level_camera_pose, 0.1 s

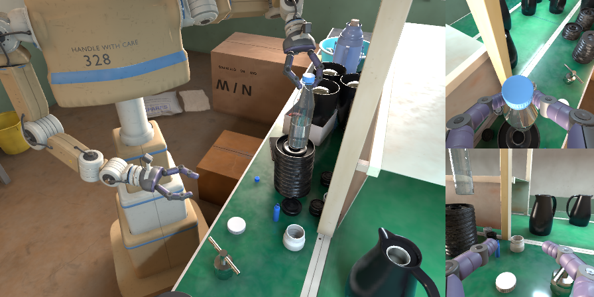R -105 651 630, 98 5 -19, -19 0 -98, 55, tips 0 -36 146, 0 36 147. L 224 415 784, 13 66 -74, -98 0 -18, 26, tips 0 21 146, 0 -22 146. Camera 861, -1 63 77, 100 2 0
R474663408598505481481500402055t500500500i500500500 L556604446513566426402500482026t500500500i500500500

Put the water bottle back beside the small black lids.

R474663408598505481481500402056i500501500 L563604453526567430406501465012t500484494i500523491
